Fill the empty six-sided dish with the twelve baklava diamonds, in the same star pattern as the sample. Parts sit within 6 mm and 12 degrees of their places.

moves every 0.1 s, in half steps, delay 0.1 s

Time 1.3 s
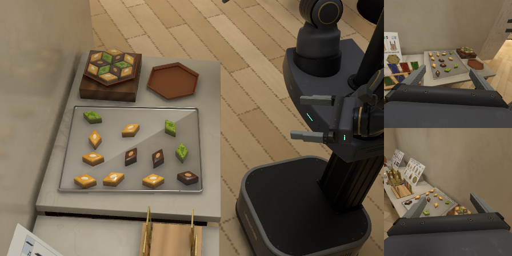C547 R522680554423521440437469571110e635635612 L573701449410529532533498594110e662628472

hold
B503504500
B511513500
B522524500
R497500492 B531534500
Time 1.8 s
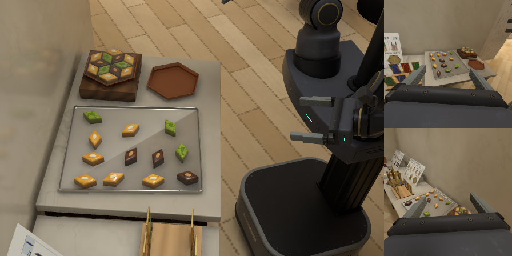C547 R521679551423520440437469571110e634635609 L572701446410529532533498595110e661628469

L496502494 B536541501
B536541501
B532536500
B524527500
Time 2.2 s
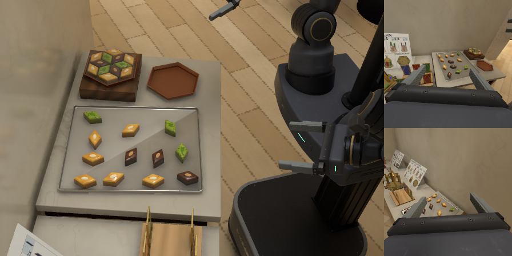C547 R511680529423521440437469571110e625635590 L562701424410529532532498595110e652628450

B514516500
hold
hold
hold
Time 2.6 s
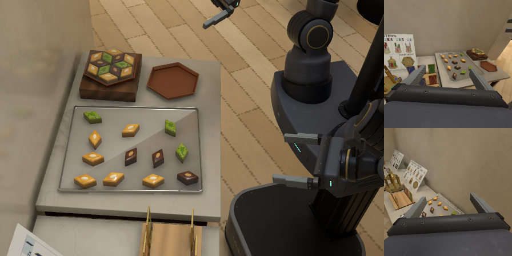C547 R508680522423521440437469571110e621635581 L559701417410529532533498594110e648628441

hold
hold
hold
hold
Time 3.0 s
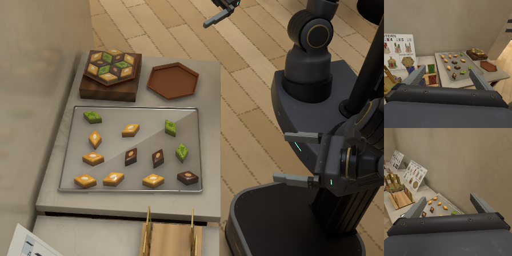C547 R508680523423521440437469571110e621635581 L559701418410529532533498595110e648628441

hold
R500500500
R496502498502500498500
R490508493504500496500
R483516489504502494500
R475524484507502490500
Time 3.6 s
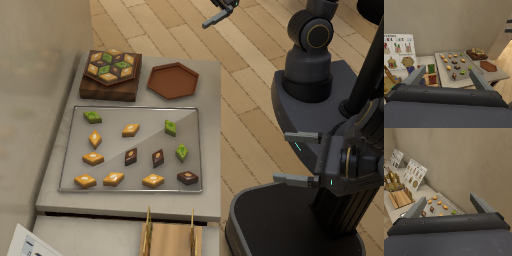C547 R507680522423523440436469571110e619634581 L559701418410529532533498595110e648628441

R467530480511502487500
R462536471513502485500
R460542465513502485500
R457550461513502483500
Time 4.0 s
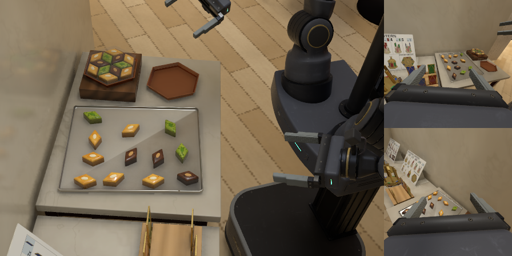C547 R501687518424533443435470569110e609632580 L559701418410529532533498595110e648628441

R457556455513504481500
R459560449513504481500
R462566443513504479500e393510477
R464570441513504479500e391518479
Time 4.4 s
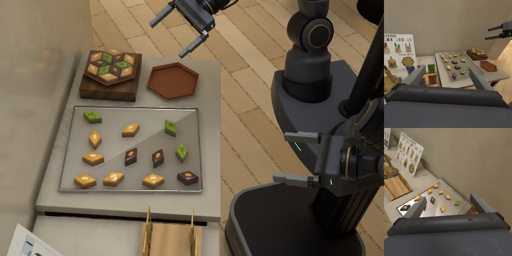C547 R492698508429548449432472568110e589631576 L559701418410529532533498595110e648628441

R470572442511506479500e391526477
R476574434510506477500e390534472
R484574435508506476500e396542471
R490574437508506476500e400550471
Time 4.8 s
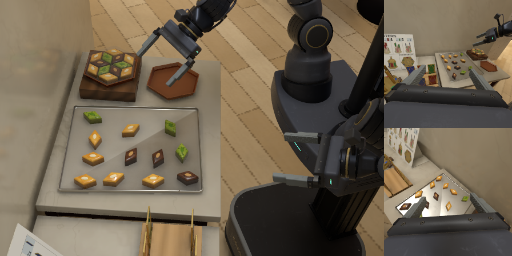C547 R485714495436564456431478568110e566636571 L559701418410529532533498595110e648628441

R498570440508506476500e408554470
R504570444506508476500e414558470
R510566449504508476500e424560471
R513560455503508478500e434562473
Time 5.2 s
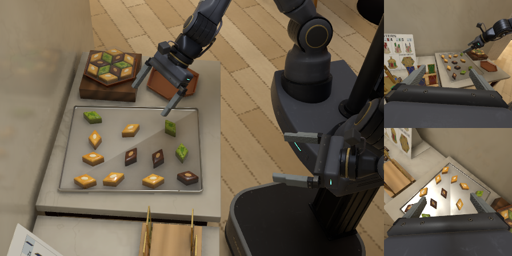C547 R483729482447576463431486571110e546647565 L559701418410529532533498595110e648628441

R515556459503508478500e440560474
R516550465503508480500e447558476
R516542473503506484500e459550481
R515536479503506486500e467546484
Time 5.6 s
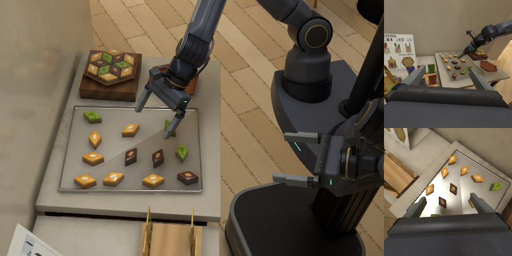C547 R486741473458585468434495575110e534660560 L559701418410529532533498595110e648628441

R513528485503504488500e475536486
R509518491501502492500e485524491
R506510494500502496500e490514493
R504502498500502498500
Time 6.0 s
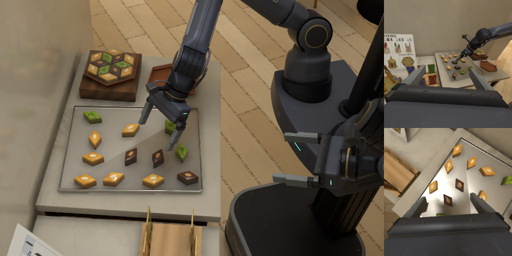C547 R488748469464589471436500577110e528667557 L559701418410529532533498595110e648628441

hold
hold
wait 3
R504498502
hold
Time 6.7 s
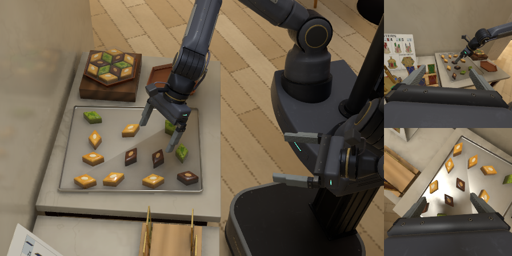C547 R488748469465589471436500577110e528668557 L559701418410529532533498595110e648628441

R502498502
hold
hold
R504510502500500500460
R506526504500498500460
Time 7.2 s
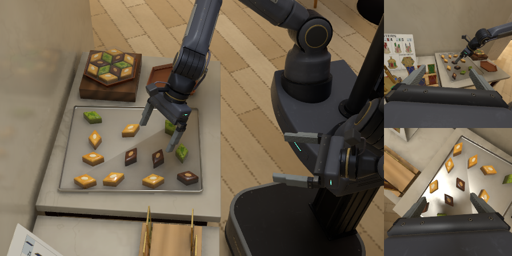C547 R489748469465589471436500577110e528668557 L559701418410529532533498595110e648628441

R504544504500498500460
R504554502
R504550500
R504534500500500500460
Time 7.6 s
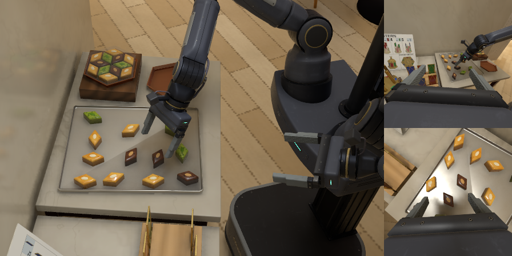C547 R489758470465589471436500577092e526671556 L559701418410529532533498595110e648628441

R502516502500500500460
hold
hold
hold
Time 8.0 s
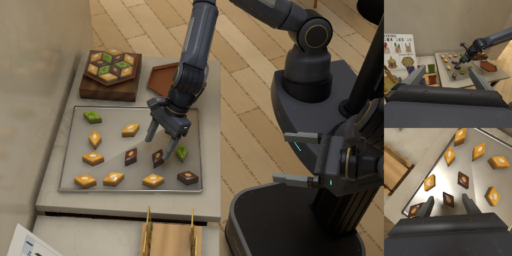C547 R489762470466589471436500577064e525673555 L559701418410529532533498595110e648628441

hold
hold
R500512500
R500526500500500500497
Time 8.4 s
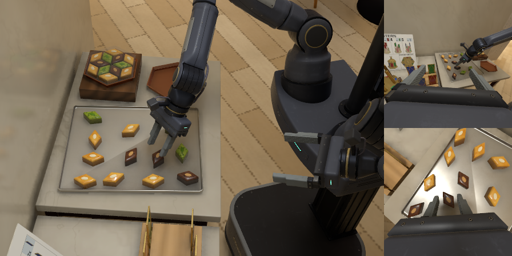C547 R489762470465589471436500577044e525673555 L559701418410529532533498595110e648628441

R500536500
R502534502500500502497
R502526500
R502516502500500500497
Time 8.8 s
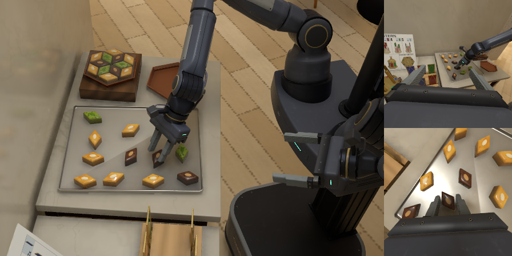C547 R489769469465589471436500576038e523676553 L559701418410529532533498595110e648628441

R502506502
R502502502500500500497
hold
R502498500500500500497
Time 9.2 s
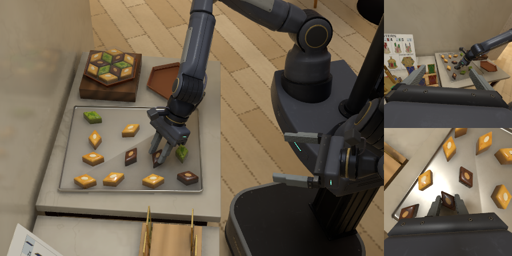C547 R489770469465589471436500577033e523677552 L559701418410529532533498595110e648628441

hold
hold
hold
R502482502
R502466506500500500497
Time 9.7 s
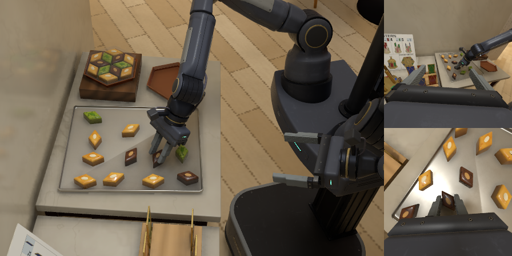C547 R489770469465589471436500577031e523677552 L559701418410529532533498595110e648628441

R504450526500502500496
R508446555500506500508
R513458581500510500500e531458568
R515476599500510500508
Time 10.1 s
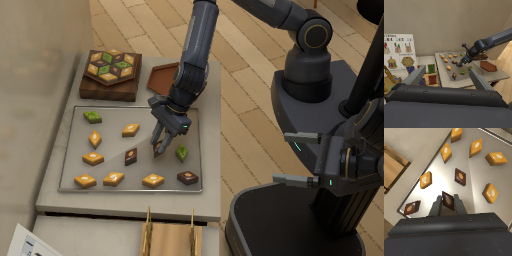C547 R490762475465589472437500578028e526671558 L559701418410529532533498594110e648628441

R517492607500510500500
R517496607500510500500
R517500609500512500500
R517500607500512500500
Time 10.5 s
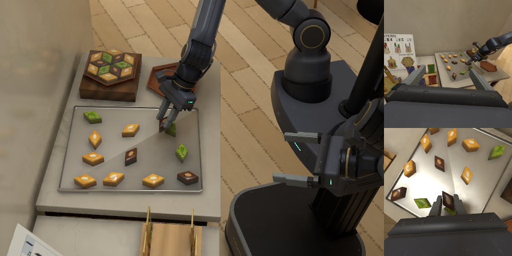C547 R493759496463589474443500582028e535663573 L559701418410529532533498594110e648628441

R519500608500510500500
R517498607500510500500e558474556
R517498609500510500500
R517500607500510500500
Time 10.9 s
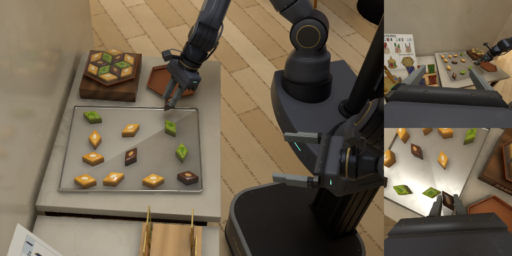C547 R496759519460589477450500587028e547656586 L559701418410529532533498594110e648628441

R517500607502512500500
R517498605502512500500
R517498607500510500500
R517500603500510500500
